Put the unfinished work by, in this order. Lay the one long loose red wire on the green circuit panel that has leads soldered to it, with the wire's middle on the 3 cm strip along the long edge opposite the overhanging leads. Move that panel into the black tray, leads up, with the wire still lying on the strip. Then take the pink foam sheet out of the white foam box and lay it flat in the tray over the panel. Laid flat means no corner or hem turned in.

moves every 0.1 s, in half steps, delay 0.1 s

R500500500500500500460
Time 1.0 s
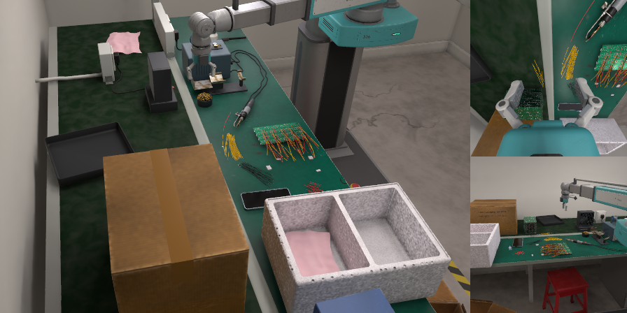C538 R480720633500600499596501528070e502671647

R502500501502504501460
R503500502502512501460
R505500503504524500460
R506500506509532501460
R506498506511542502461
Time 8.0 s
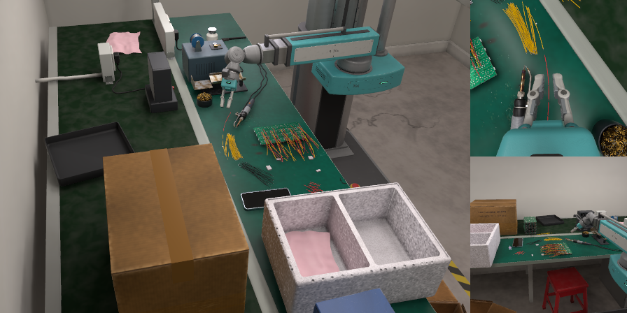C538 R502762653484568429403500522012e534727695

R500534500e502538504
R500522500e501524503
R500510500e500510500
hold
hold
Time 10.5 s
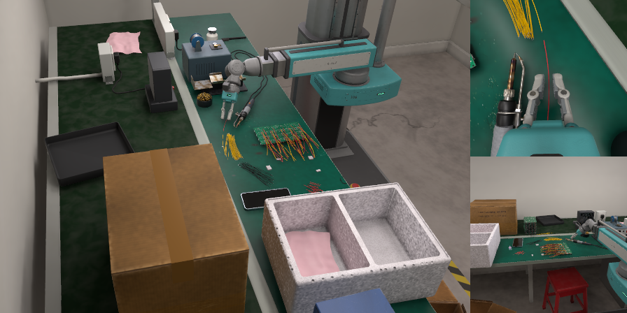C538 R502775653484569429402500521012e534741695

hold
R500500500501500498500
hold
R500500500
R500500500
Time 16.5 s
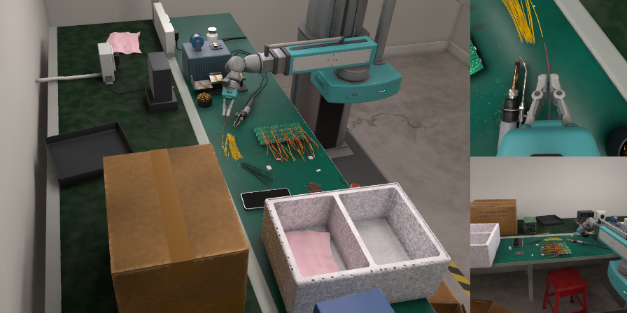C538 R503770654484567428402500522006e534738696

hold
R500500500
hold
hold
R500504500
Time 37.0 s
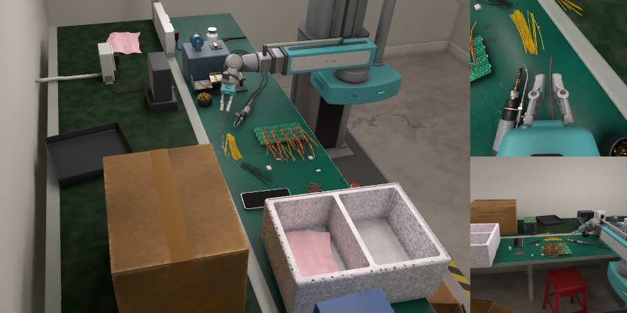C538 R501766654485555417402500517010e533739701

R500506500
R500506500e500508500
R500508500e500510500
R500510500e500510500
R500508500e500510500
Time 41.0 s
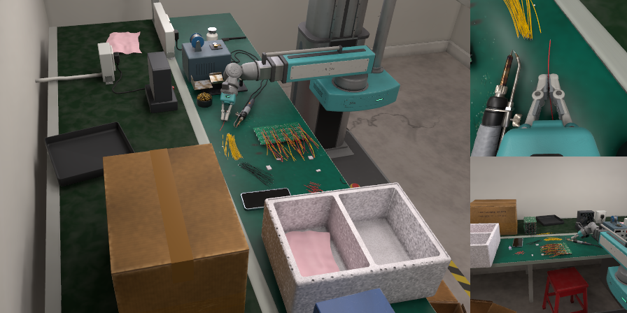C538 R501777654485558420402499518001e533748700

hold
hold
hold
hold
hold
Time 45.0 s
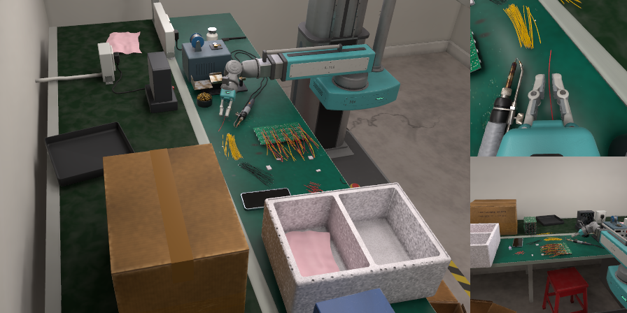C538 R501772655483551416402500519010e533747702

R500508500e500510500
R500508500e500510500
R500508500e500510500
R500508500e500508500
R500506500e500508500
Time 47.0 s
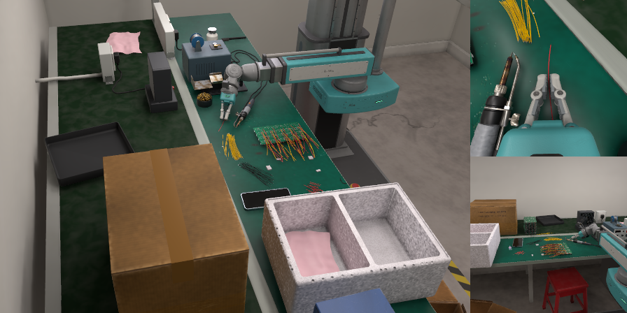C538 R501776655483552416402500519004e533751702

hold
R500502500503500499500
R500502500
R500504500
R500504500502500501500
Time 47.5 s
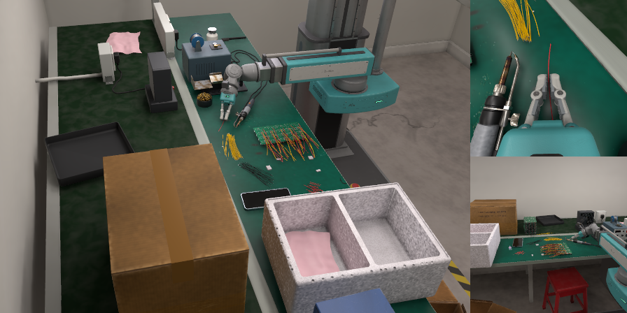C538 R501776655483553417402500519004e533751702

R500504500503500499500
hold
R500506500503500499500
R500506500504500500500
R498508499
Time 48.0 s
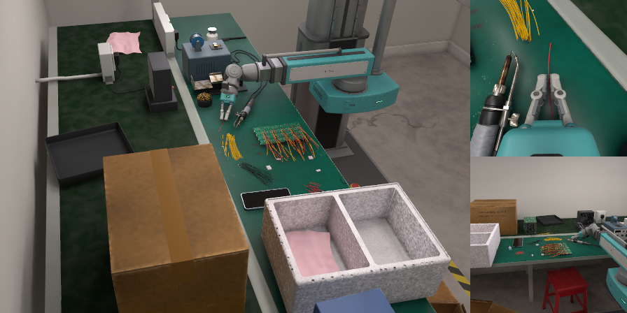C538 R501777655483553417402500519004e533751702

R498508499505500499500
hold
hold
hold
R500510500505500499495
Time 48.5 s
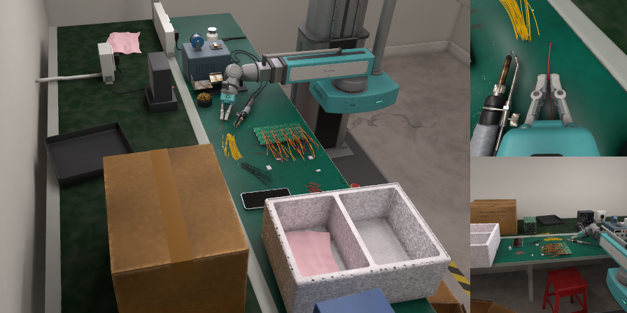C538 R501777655483553417402500519004e533751702

hold
hold
hold
R501510498
hold
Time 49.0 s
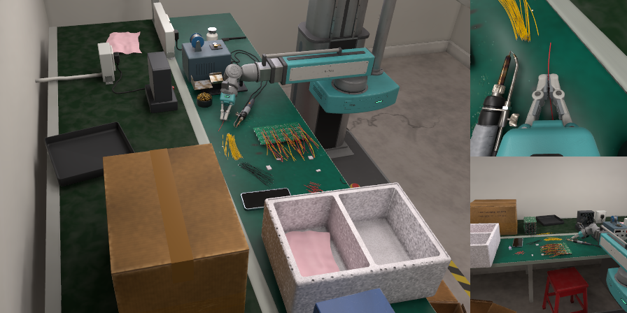C538 R500777655483553417402500520001e533751702

hold
hold
hold
hold
R501508498504498500500
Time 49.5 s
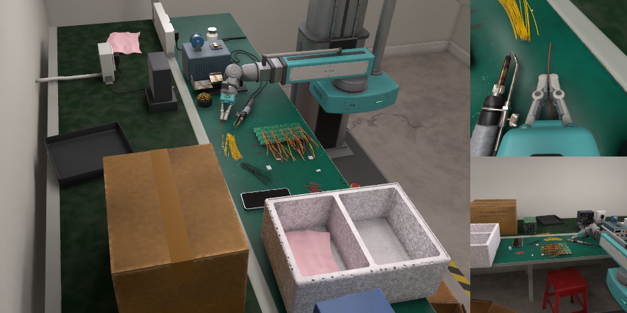C538 R500777655483553417402500520001e533751702

R501506498503498499500
R501504498
R501502498501498498500
R501500498500500500500
R501498498500500500500
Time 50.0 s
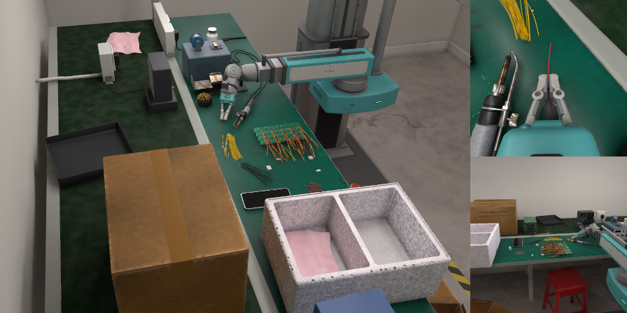C538 R500777655484553417402500519001e533751702

R501498498497500501500
R501496498
R500496500
R500494500497500501500
hold
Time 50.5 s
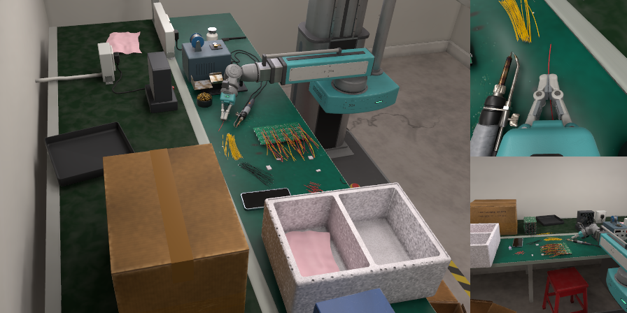C538 R500776655483551416402500519000e533751702

hold
hold
R499500495500502500510
R498498487500504500507
R497498482500504500500
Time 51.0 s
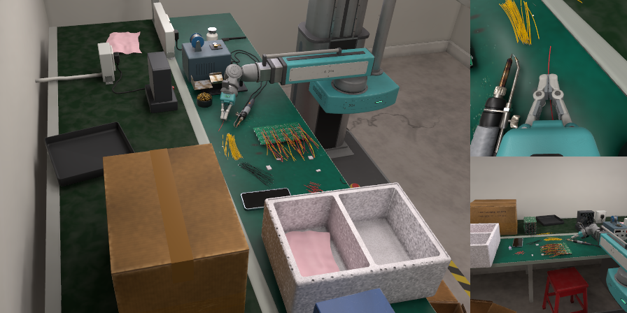C538 R500776654482550415402499520001e533751702

R497500482500504500500
R496500484500504500500
R497500486500504500500
R498500492
hold
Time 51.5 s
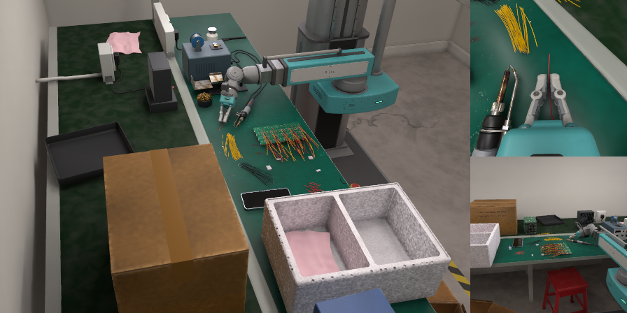C538 R499776650479550416403500524004e534751698

hold
R500500500
R500502500501500498500
R500504500503500499500
hold
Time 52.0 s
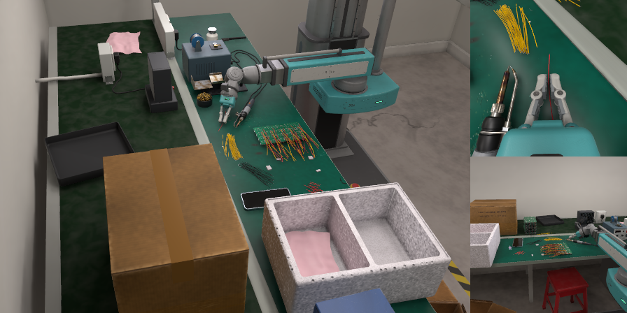C538 R499776649479551416403500524004e534751698

R500502500
R500504500503500499500
hold
R500504500503500499500
hold
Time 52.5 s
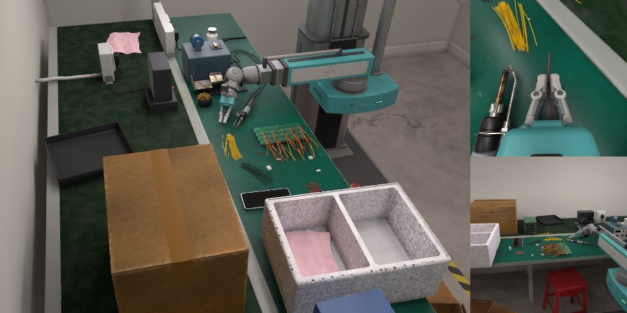C538 R499777649479552417403500524004e534751697

R500506500503500499500
hold
hold
hold
R500506500503500499495
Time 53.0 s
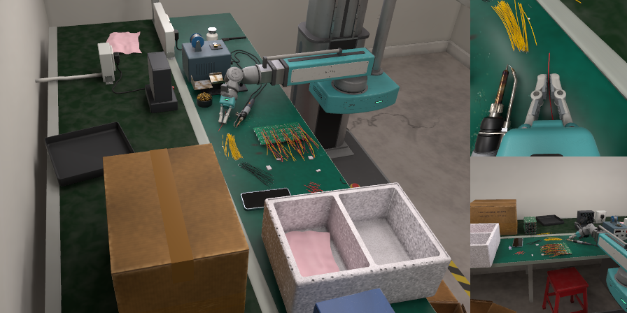C538 R499777649479553417403500524004e534751697

hold
hold
hold
hold
hold
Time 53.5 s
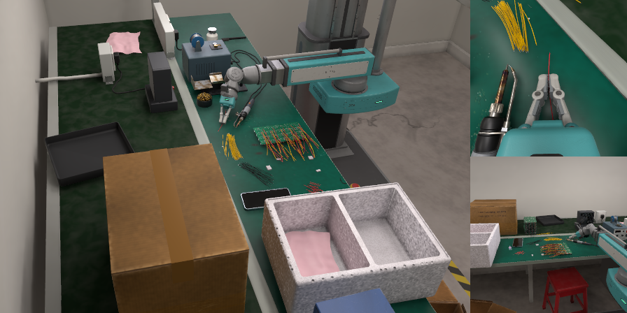C538 R499777650479552417403500524001e534751697

hold
hold
hold
hold
R498504499503502499500
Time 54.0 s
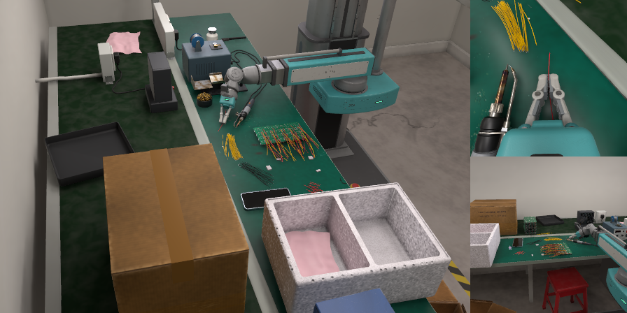C538 R499777650479552417403500524001e534751697

R497504498
R492504498501504498500
R489504496503508499500
R487504495502508501500
R485504494502510501500
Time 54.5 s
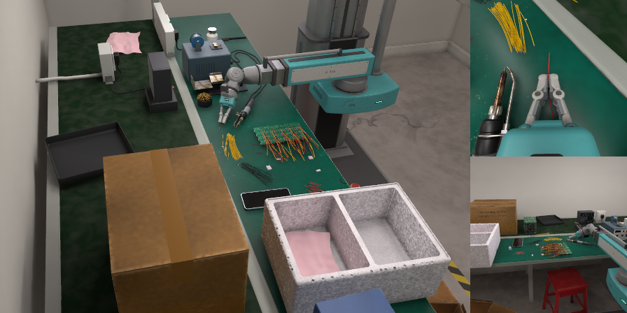C538 R499777649476553418404500528001e534751697

R484504493502510501500
R480504490502510501500
R477506491502510501500
R477506488502512501500
R478506489502510501500
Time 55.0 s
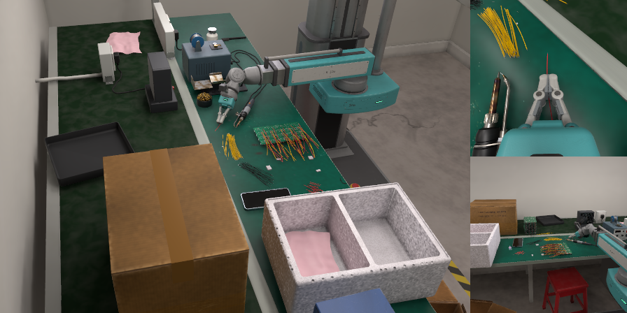C538 R496777649470552420407500536000e535751696

R487504490502506501500
hold
hold
R498502499500500500500
hold
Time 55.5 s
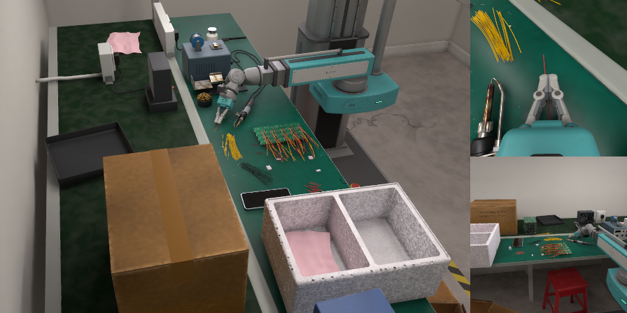C538 R495777648467553422408500539000e535751695

hold
hold
hold
R498498499499500502500
R498496499497500501510
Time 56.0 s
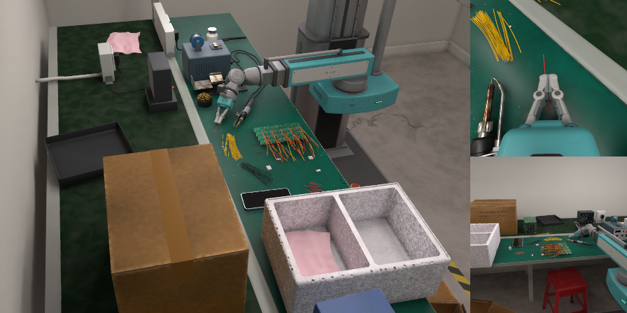C538 R495777649467552421408500539000e535751695

R503496499497496501508
R504496500499492502500
R506498501499490502500
R504498500500492500500
R503500499
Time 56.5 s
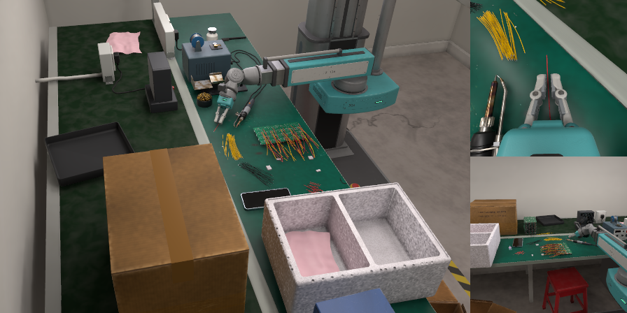C538 R496776649471551419406499534006e534751696

R501500498500498500500
hold
R500500500
hold
hold
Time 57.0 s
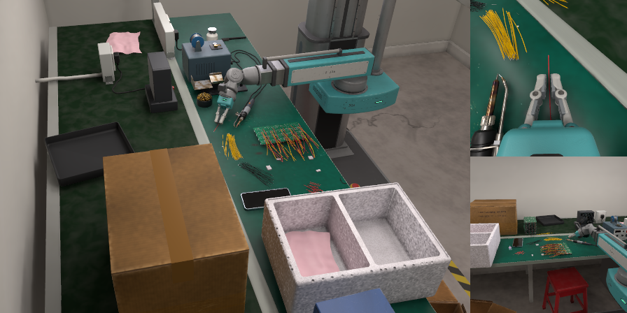C538 R496776648472551418405500532006e534751696

R498500496500500500504
R496500491
R495500485
R495500481
R493500480498502499500
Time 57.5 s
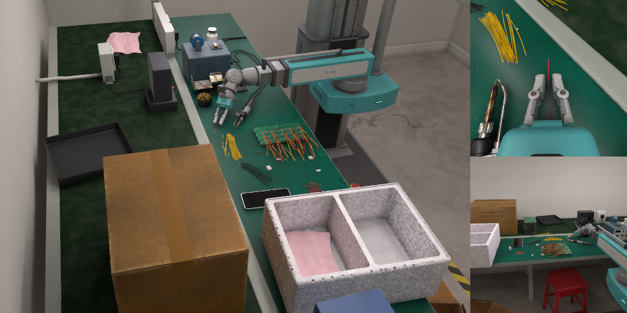C538 R495776646472551418405500532010e533751694

R494500483
R495500488
R496500491
hold
hold
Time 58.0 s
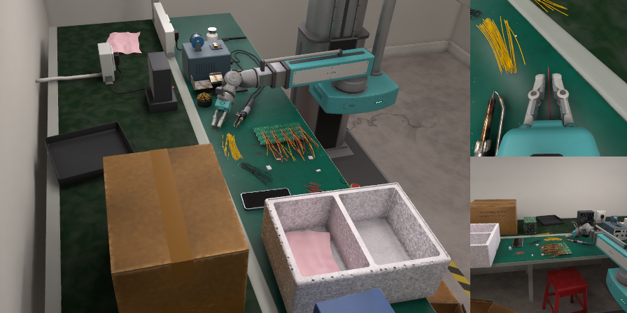C538 R494776642472550418406500533010e531752691

hold
R501498505502502501500
R505498512
R507498520
R508500526
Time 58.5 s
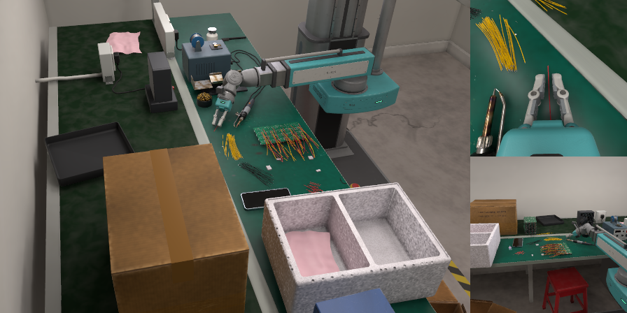C538 R494776644471551419406500534010e532751692

R510500529500498500500
R512500530
R510500527500498500500
R505500519500498500500
R503502511
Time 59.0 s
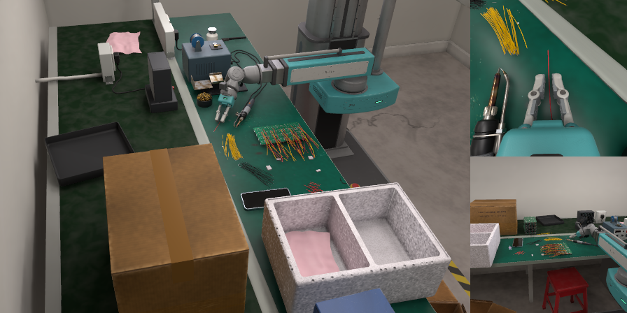C538 R497776652472551419405499532010e535751698

hold
hold
hold
R499500497500500500490
hold
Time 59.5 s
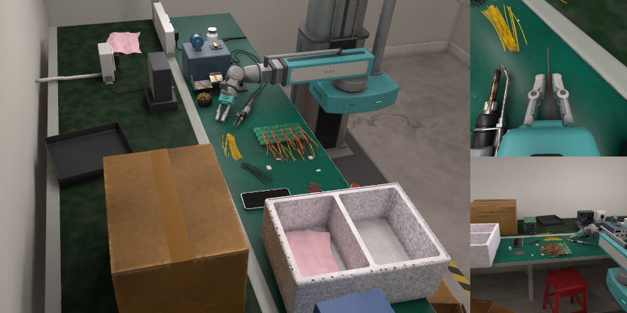C538 R497776653472551419405500532010e535751699

R500500500
hold
hold
hold
hold
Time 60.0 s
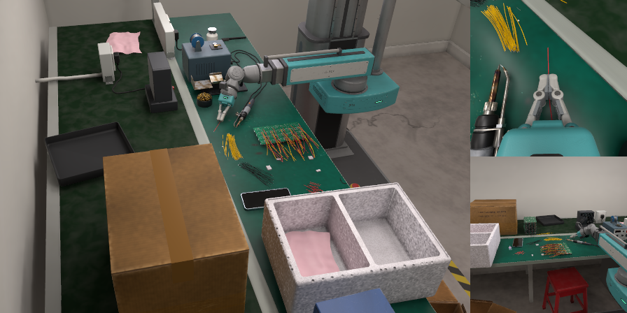C538 R497776652472551419405500532000e535751699

hold
hold
hold
R500500500500500500510
R500500500500500500507
